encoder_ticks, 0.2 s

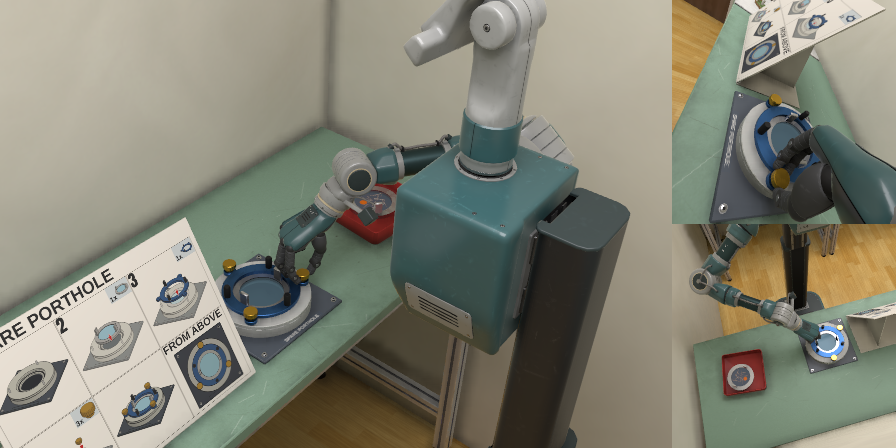R joints 37 56 -60 116 66 -50 -13, 436 -98 61, 1 0 -100, 46 89 0, 18, tips 10 29 124, 24 61 126, 6 62 125, -10 41 57, -22 41 52. Torso joints 792. Base. Camera -365 871 1112, 48 -64 -60, -78 -62 3
2471,2687,1362,3365,2796,1475,1905,18,10,29,124,24,61,126,6,62,125,-10,41,57,-22,41,52,792,0,0,2048

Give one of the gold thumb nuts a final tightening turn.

2303,2622,1514,3449,2471,1353,2287,3,21,44,120,23,55,123,6,56,123,-10,42,56,-22,42,51,792,0,0,2048
